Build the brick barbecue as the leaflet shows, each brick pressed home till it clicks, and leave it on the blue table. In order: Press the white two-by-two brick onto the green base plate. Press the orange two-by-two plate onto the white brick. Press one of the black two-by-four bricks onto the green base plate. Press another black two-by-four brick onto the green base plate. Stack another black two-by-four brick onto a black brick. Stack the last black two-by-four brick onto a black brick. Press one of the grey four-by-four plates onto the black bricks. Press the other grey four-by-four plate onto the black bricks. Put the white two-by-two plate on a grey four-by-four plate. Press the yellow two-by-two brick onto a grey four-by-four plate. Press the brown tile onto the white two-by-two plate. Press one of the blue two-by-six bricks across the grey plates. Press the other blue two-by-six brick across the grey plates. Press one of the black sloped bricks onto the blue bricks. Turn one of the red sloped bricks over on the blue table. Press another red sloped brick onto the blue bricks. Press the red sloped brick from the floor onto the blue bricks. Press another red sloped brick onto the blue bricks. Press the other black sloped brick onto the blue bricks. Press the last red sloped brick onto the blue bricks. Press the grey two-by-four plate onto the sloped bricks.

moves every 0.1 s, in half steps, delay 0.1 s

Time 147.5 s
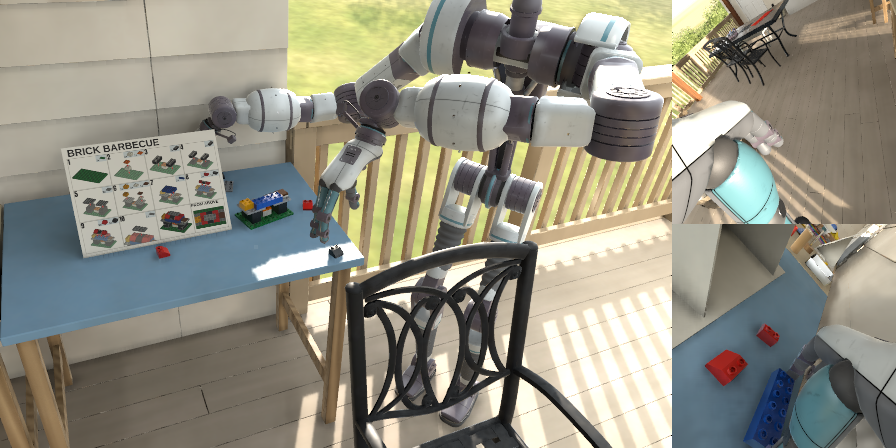C533 R388749691490598519412500452065t522499654i522615655m509554593e523691730 L508667514500600500554500584119t521513652i530370654m506370654e630598495

Rt500508501i500486501m500500498
Rt500519501i501477501m500499496
Rt501526501i502475500
R500496500m500500496
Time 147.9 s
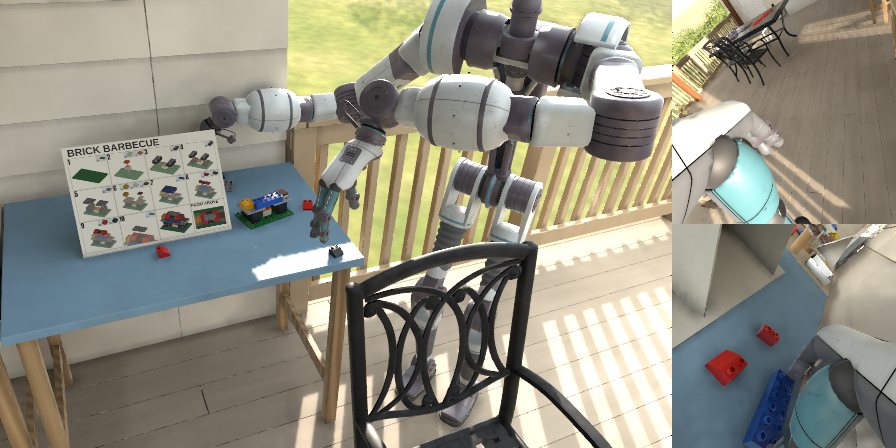C533 R388749691490598519412500452061t521500654i521611655m509554591e523691730 L508667514500600500554500584119t521513652i530370654m506370654e630598495

R500492500t501527500i502476499m500500496
R500480500m500500496
R500470500m500500496
R500464500
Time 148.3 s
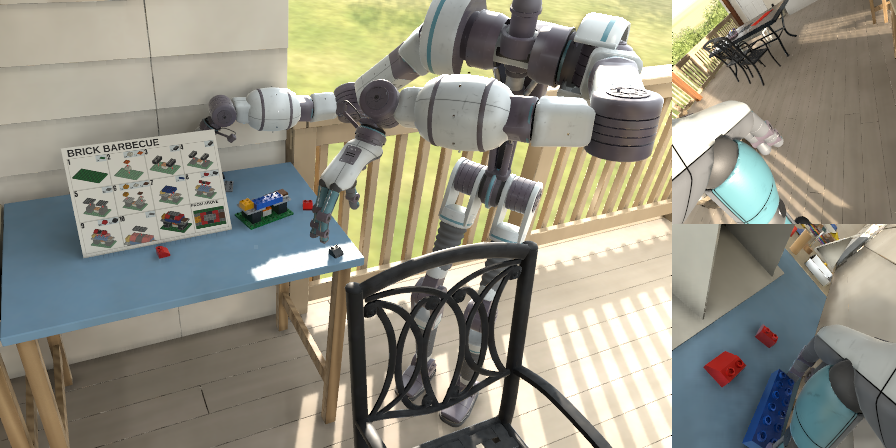C533 R389747691490598519412500452060t522501654i521611655m509554585e523691730 L508667514500600500554500584119t521513652i530370654m506370654e630598495

R501470501i502475499m500500496
R501482501
R500494500
Rm500501498
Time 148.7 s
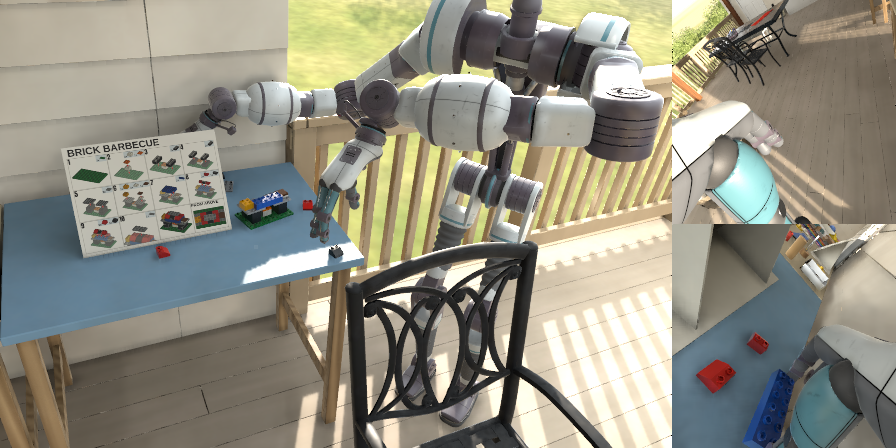C533 R389741691490598519412500452060t522501654i521611655m509554581e522689732 L508667514500600500554500584119t521514652i530370654m506370654e630598495

hold
R504496499
R527482493501498504500
R554466484503496509500
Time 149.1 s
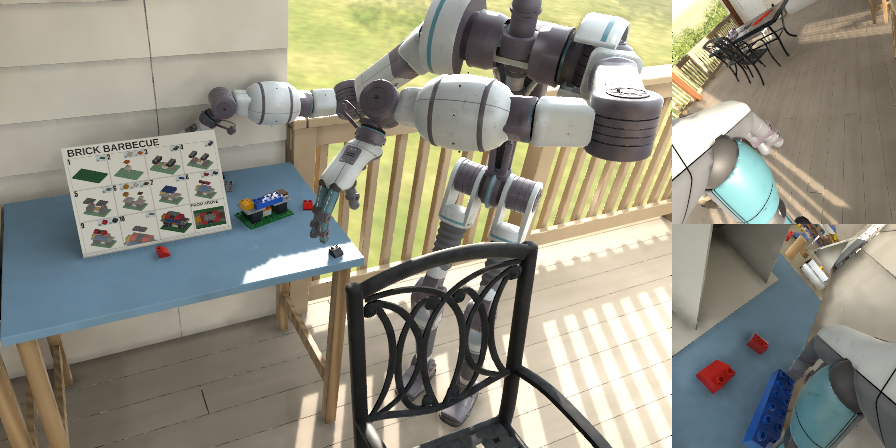C533 R389741691490598519412500452061t522501654i521611655m509555579e523689732 L508667514500600500554500584119t521513652i530370654m506370654e630598495

R581464477504492510500
R595468472503490509500
R602474471501484504500
R600474471499480499500
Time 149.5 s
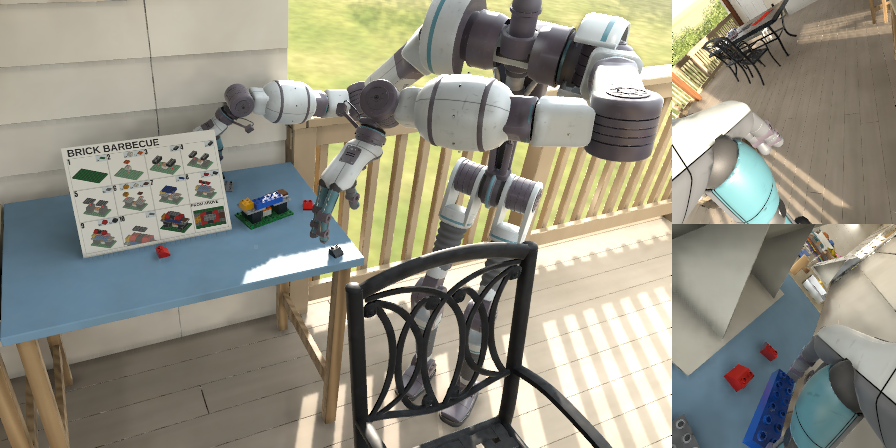C533 R403735687483596520415495448061t522501654i521611655m509555579e536692738 L508667514500600500554500584119t521514652i530370654m506370654e630598495

R600476471497476491500
R598478469497472486500
R595478466502468484500
R591480459507464487500
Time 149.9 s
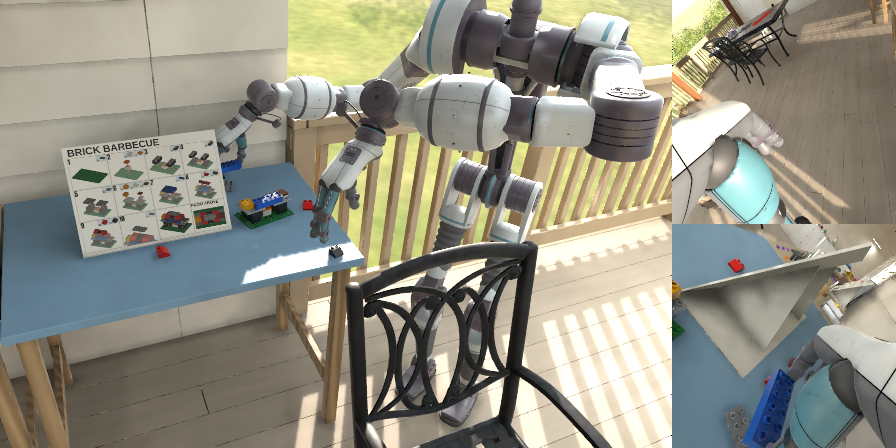C533 R423729681483597516424497435061t522501654i521611655m509555579e548690747 L508667514500600500554500584119t521513652i530370654m506370654e630598495

R583484448513466496500
R572488436514474500500
R561492425507496502500
R551494417497516497500
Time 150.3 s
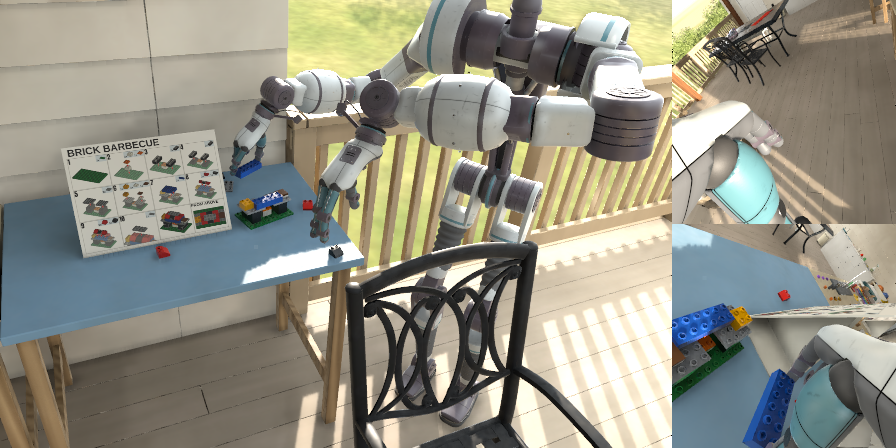C533 R440726671482596520440505420061t522501654i521611655m509555579e550684753 L508667514500600500554500584119t521513652i530370654m506370654e630598495

R545498415487532496500
R538502419485536495500
R529518441487528496500
R516528465493514498500
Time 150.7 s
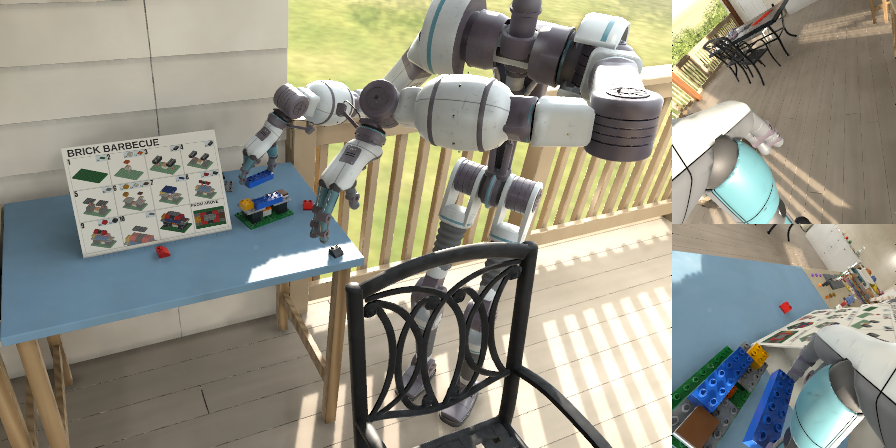C533 R450725654487597518427502432061t522501654i521611655m509555579e552695743 L508667514500600500554500584119t521513652i530370654m506370654e630597495

R507522487497506500500
hold
R500500500
hold
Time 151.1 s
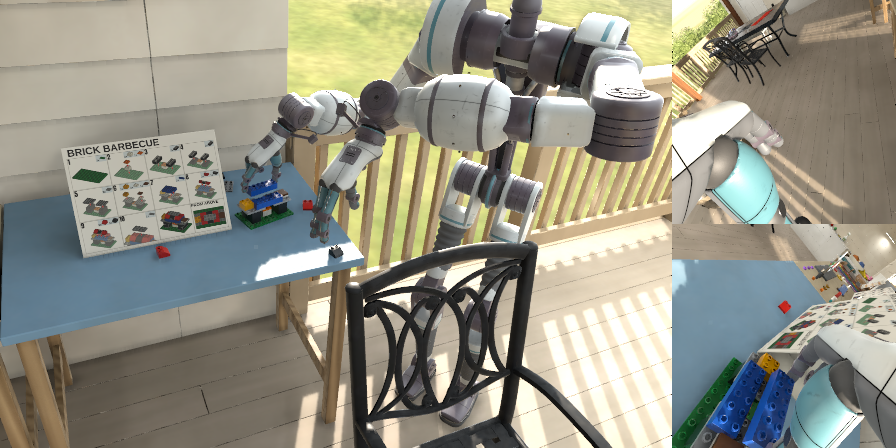C533 R452729650489598516422501437061t522501654i521611655m509555579e555699738 L508667514500600500554500584119t521514652i530370654m506370654e630598495

hold
hold
R500508500
R500516497
R500518497
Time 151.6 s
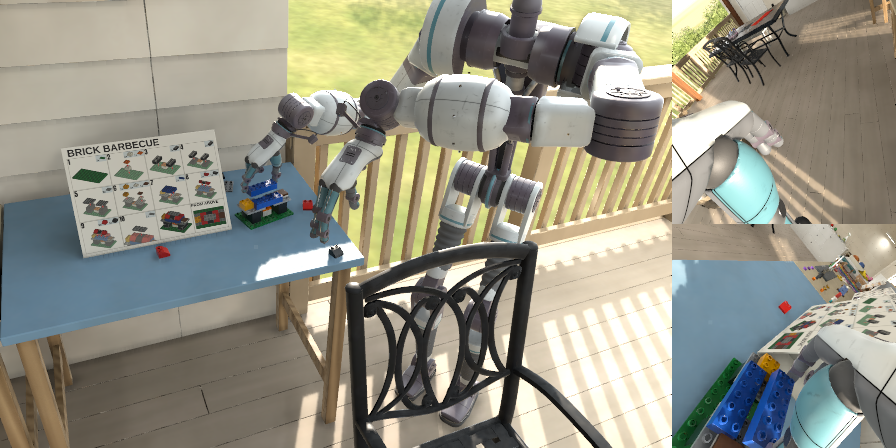C533 R452730649488598516422501437061t522501654i521611655m509555579e555700738 L508667514500600500554500584119t521513652i530370654m506370654e630597495

R500510497499500501500
R497504497t499526500m500501500
R496502496
hold
